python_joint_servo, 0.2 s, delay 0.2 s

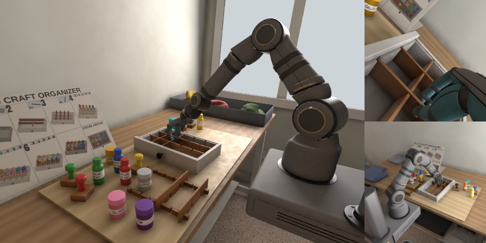R joints 21 34 13 110 14 -1 -24, 549 -50 53, 2 2 -100, 100 -5 2, 0, tips 12 33 104, 16 45 105, 3 45 105. Torso joints 507. Base. Camera 100 642 421, 48 -81 -32, -85 -52 4
arm.servo_j([0.366, 0.594, 0.231, 1.923, 0.252, -0.018, -0.414])
arm.gripper.move(0.000)
arm.move_thumb(0.012, 0.033, 0.104)
arm.move_index(0.016, 0.045, 0.105)
arm.move_middle(0.003, 0.045, 0.105)
torso.move(0.507)
base.move(0.000, 0.000, 0.000)

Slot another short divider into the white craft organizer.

arm.servo_j([0.335, 0.553, 0.211, 1.927, 0.261, 0.025, -0.402])
arm.gripper.move(0.005)
arm.move_thumb(0.013, 0.029, 0.105)
arm.move_index(0.016, 0.047, 0.105)
arm.move_middle(0.003, 0.049, 0.106)
